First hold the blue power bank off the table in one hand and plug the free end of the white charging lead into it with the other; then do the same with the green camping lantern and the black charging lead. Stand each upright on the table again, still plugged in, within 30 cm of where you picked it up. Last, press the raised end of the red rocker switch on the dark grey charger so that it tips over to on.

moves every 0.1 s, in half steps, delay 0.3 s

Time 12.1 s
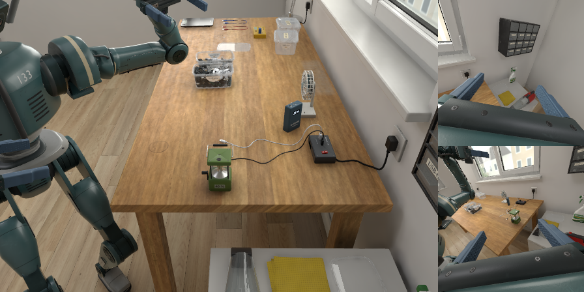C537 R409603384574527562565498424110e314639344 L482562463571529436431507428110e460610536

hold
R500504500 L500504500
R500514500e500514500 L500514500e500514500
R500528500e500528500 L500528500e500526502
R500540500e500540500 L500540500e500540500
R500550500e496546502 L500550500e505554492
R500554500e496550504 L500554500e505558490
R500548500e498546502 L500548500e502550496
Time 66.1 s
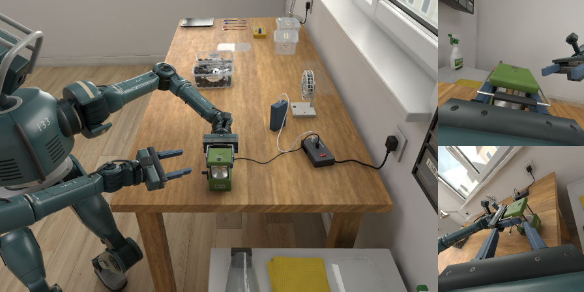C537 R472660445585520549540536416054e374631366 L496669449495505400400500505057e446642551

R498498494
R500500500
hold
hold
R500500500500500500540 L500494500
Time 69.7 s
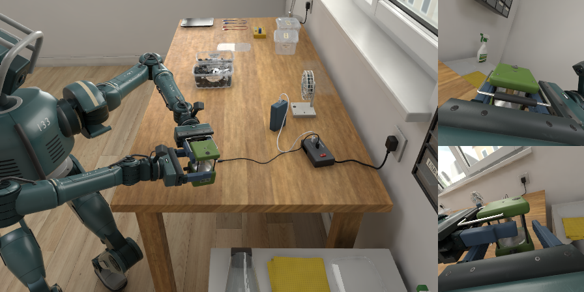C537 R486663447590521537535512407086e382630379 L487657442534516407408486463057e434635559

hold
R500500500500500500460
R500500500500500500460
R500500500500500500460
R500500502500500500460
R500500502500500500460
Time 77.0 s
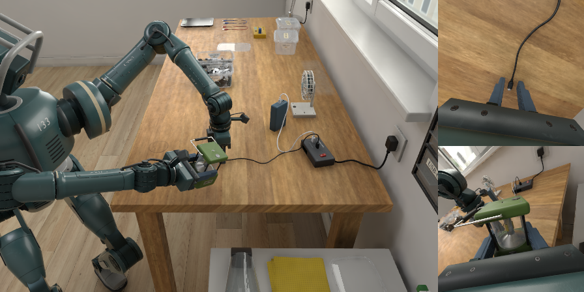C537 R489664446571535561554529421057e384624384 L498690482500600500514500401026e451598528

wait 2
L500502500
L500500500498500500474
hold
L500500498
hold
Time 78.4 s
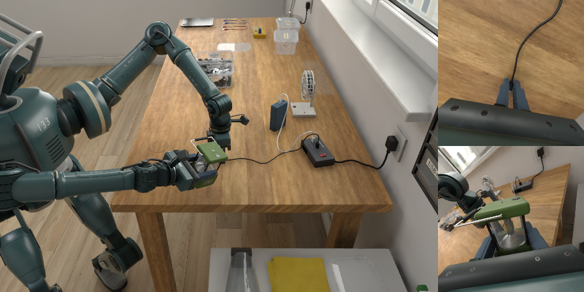C537 R489664446571535561554529421057e384624384 L498691482500600500514500401010e452598528

L521468492497506492500
L537462487493508487500
L554458480487510483500
L564460475484514477500
L564460473482518473500
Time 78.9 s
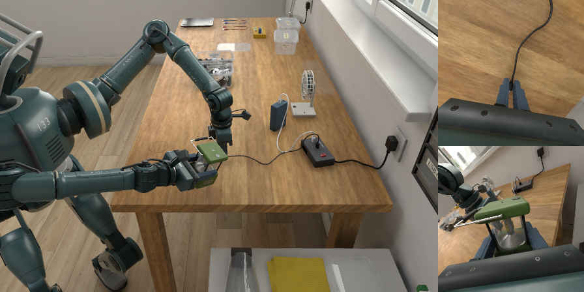C537 R489664446571535561554529421057e384624384 L501685481504600498512497401010e450597529

L552460470480518470500
L536460469480518470500
L520462469480518470500
L510462471480516470500
L506460470480516470500
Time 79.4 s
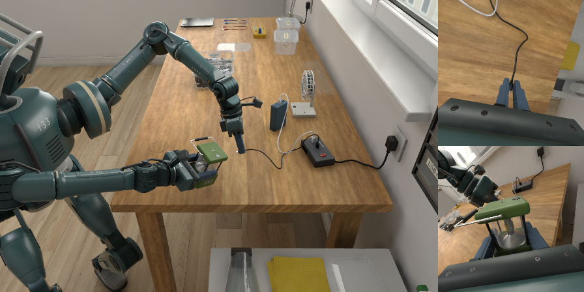C537 R489664446571535561554529421057e383624384 L516674474524595481495481402010e450599532

L504458470482518471500
L502458470482518473500
L502460470480518472500
L502458470480518470500
L502458472480518470500
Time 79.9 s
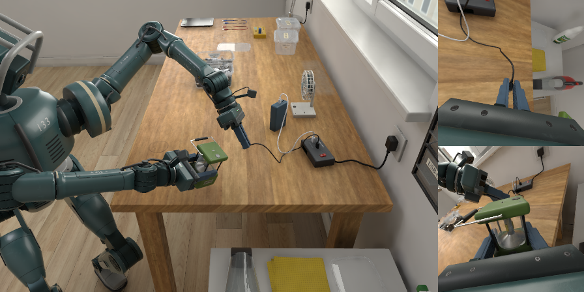C537 R489664446571535561554529421057e384624384 L519664466543581460473470409010e444601539

L496456472480518472500
L490458471480518472500
L476458470480518470500
L462458471482516471500
L446456472482516473500
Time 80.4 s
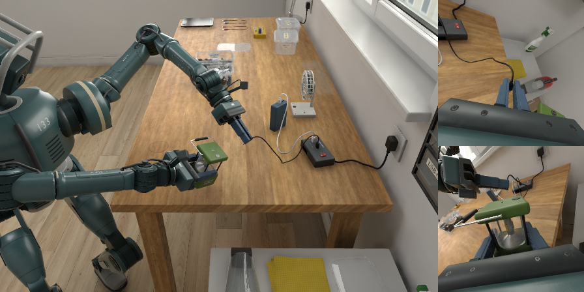C537 R489664446571535561554529421057e384624384 L519653458553559440450464421010e440605546

L432460469484516475500e452412470
L432470465485514481500e455380434
L439480457489510485500e473406432
L455490460493506491500e491454455
L470500468496502496500e502480472
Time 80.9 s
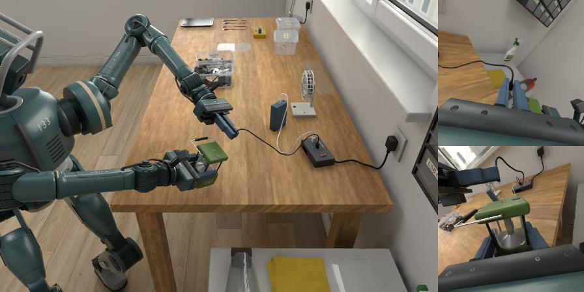C537 R489664446571535561554529421057e384624384 L507643451555535425431468435010e432597547

L482502477498502498500e505492484
L489504487e506498494
Le504500500
hold
hold
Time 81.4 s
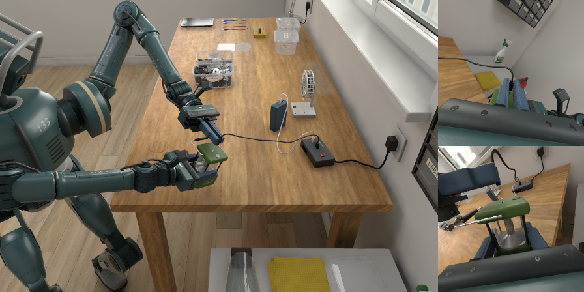C537 R489664446571535561554529421057e383624384 L498641442554529421427470439010e429583534

L498502502e500504504
L496506504498498500500e502506506
L494510506e504508506
L494512506498498498500e506508506
L496510504e506510506
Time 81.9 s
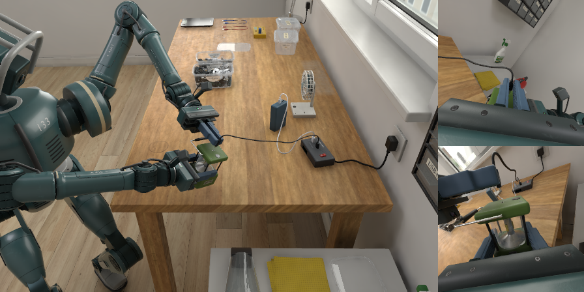C537 R489664446571535561554529421057e384624384 L497642442554528421427469439010e429583535

L496506500500500500500e504510506
L498504500
hold
L500500500
hold
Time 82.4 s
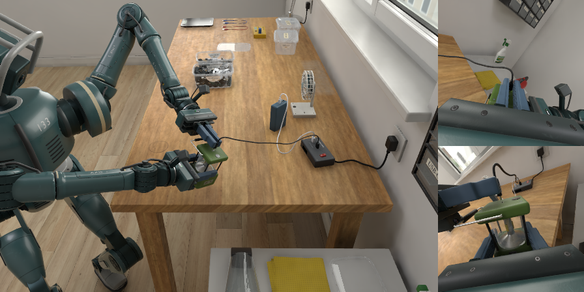C537 R489664446571535561554529421057e384624384 L496644443555527421427469439010e430585536

hold
L498502500
hold
L498504500
L498504500
L496502500
L496502498e504506504
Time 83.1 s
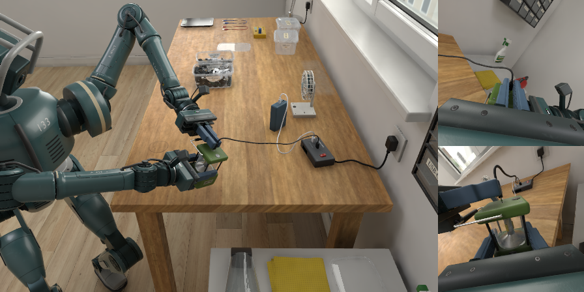C537 R489664446571535561554529421057e383624384 L496645443555527421427469439010e431586537

Le503510510
hold
L500502502
L502502502
L502502502
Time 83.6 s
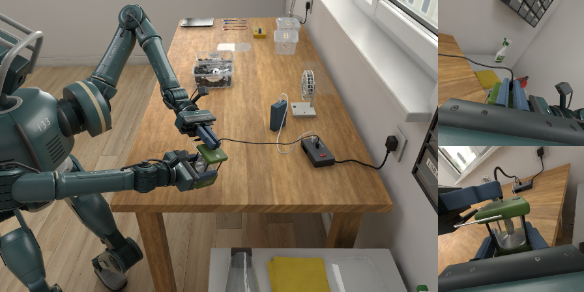C537 R489664446571535561554529421057e383624384 L495645443555527421427469438010e431586537

L500502502
L496506500
L494510500
hold
hold
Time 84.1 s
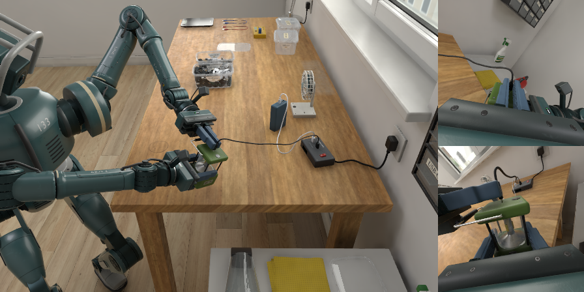C537 R489664446571535561554529421057e384624384 L495645443555527421427469439010e431588538

hold
L494510500
L492516499
L490522499504502504500
L488526499
hold
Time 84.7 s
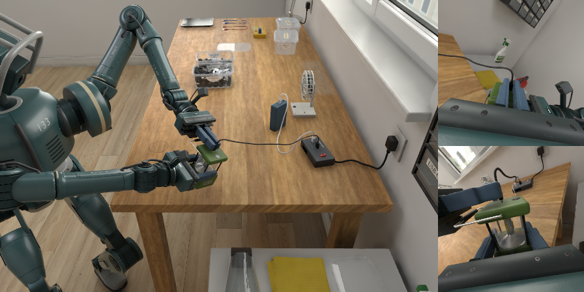C537 R488665446571536561554529421057e384624384 L495646443556526421427469439010e432587537

hold
L494510500
L498502500
L502492498502500502500
L504488498
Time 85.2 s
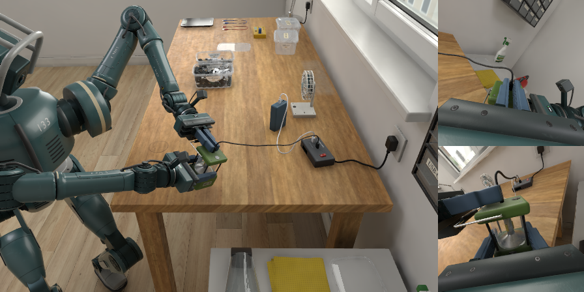C537 R488665446570536561554529421057e384624384 L494648443556526421427469439010e432587537

L502490498
L502494500
hold
hold
L500498500498500500540
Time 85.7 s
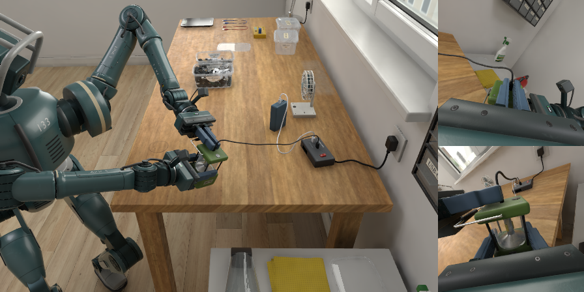C537 R489664446571535561554529421057e384624384 L495646443555528421427469438010e431587538

L500498500498500500540
L500500502500500500540
L500500500500500500540
L500500500500500500540
L500500500500500500540
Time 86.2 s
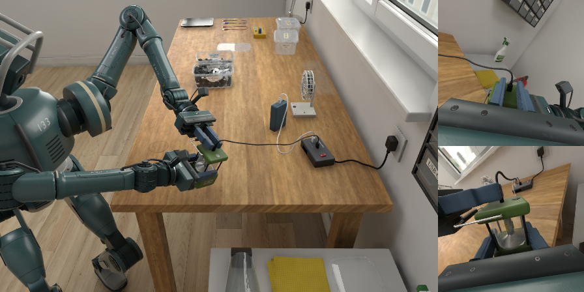C537 R489664446571535561554529421057e384624384 L495646443555527421427469439027e431587538

L500500500500500500540
L498500500500500500537
hold
hold
hold
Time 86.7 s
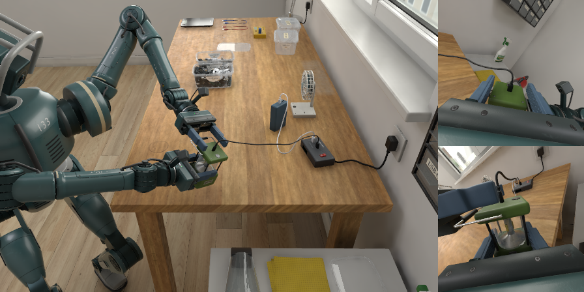C537 R489664446571535561554529421057e383624384 L495646443555527421427469439072e431588538

hold
L500502500
L496510500502500500500
L492522497504502500490
L490532497506502500500
L488538497506502502500
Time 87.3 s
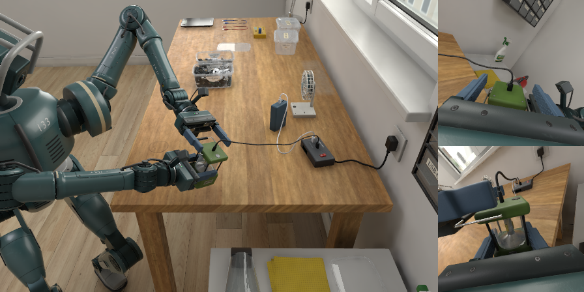C537 R489664446571535561554529421057e383624384 L495646443555527421427469439096e431587538

L486538497506502502500
L488532497
L492522497504502500500
L496512498
hold
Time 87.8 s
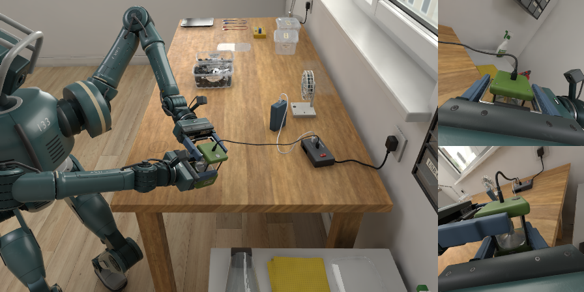C537 R489664446571535561554529421057e383624384 L492654442553532422427471438086e435587535

hold
hold
L500500500500500500460
L500500500500500500460
L500500500500500500460
L498500500500500500460
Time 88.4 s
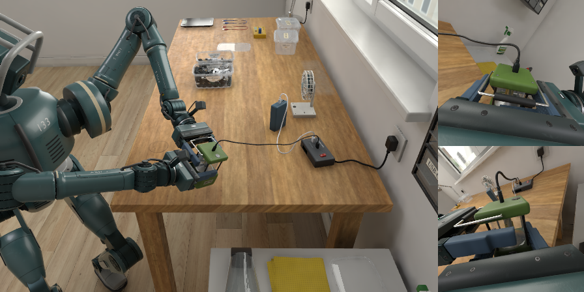C537 R489664446571535561554529421057e383624384 L491657442553533422426472439086e437588534

L498500500500500500460
L500500500500500500460
L500500500500500500490
L500500500500500500490
L500498500500500500490
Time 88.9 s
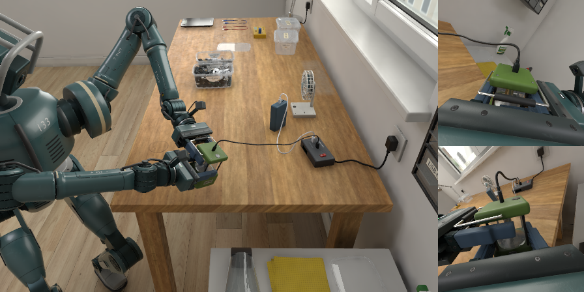C537 R489664446571535561554529421057e383624384 L491657442553533422426472439058e437588534

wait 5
R500500500500500500529
hold
L500498500
hold
hold
hold
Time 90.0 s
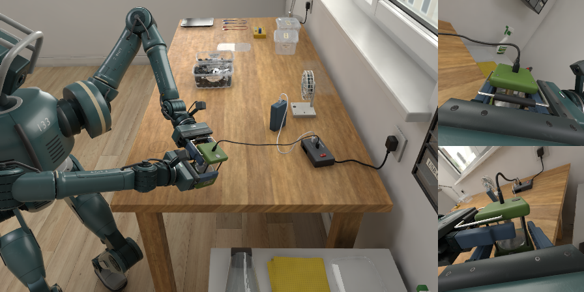C537 R489664446571535561554529421072e384624384 L491658442553533422426471439057e437588534

R496498498
R492496493
R485492487
R477488482
R470484476
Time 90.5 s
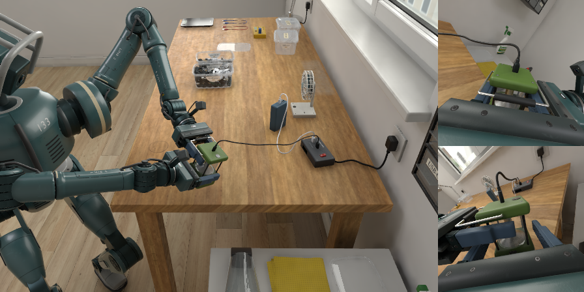C537 R488664446571535561554529421086e383624384 L491658442553533422426472439057e437588534

R462482469
R461480465 L500500502
R462480469 L502500504498500496500
R468484476 L507500509497502490500
R477490480 L511502513497506484500
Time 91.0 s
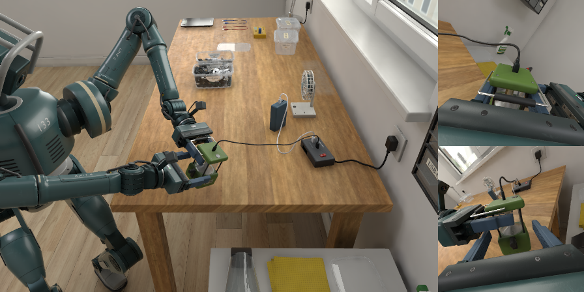C537 R481660439571535561554529421086e378620376 L491658442553533422426472439057e437588534

R487494487 L519506517496508478500
R494498496 L522508522492510471500e518546529
L524510526492510467500
L524514526492510467500
L520518522494510473500
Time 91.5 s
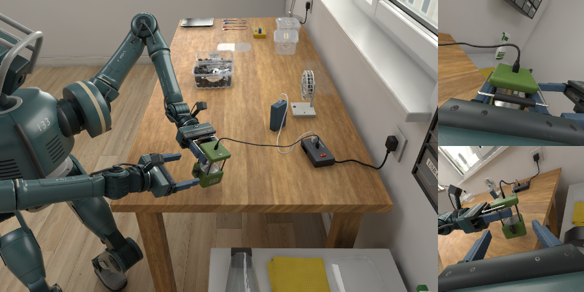C537 R475657434571535561554529421086e372616368 L494659445553524419420481443057e439594538

L515522517496508480500
L509526511497504486500
L504528506499502492500
L502524502
L500518500
